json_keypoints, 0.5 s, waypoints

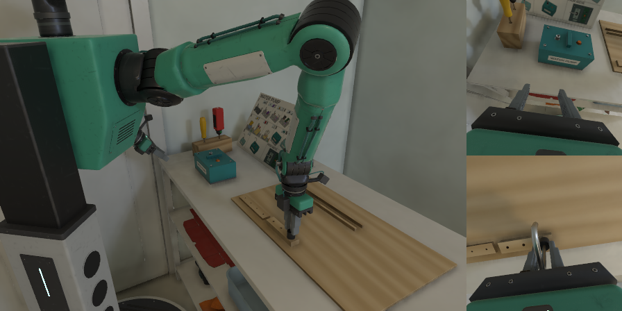R 112 -575 58, 0 0 -100, -77 -64 0, 21. L 453 -40 109, 43 -54 -72, -78 -62 -1, 60. Base. Camera -644 -570 610, 90 19 -40, 20 -98 -3
{"right": {"points": [111.8, -575.2, 177.6, 127.4, -562.1, 57.6, 95.9, -588.1, 57.6]}, "left": {"points": [401.1, 24.6, 195.2, 421.9, -65.2, 108.6, 484.4, -15.7, 109.0]}, "base": [0.0, 0.0, 0.000]}

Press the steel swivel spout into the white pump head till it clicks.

{"right": {"points": [111.9, -575.2, 174.8, 119.0, -568.4, 54.8, 103.6, -581.2, 54.8]}, "left": {"points": [401.2, 24.6, 195.4, 422.0, -65.2, 108.9, 484.5, -15.8, 109.3]}}
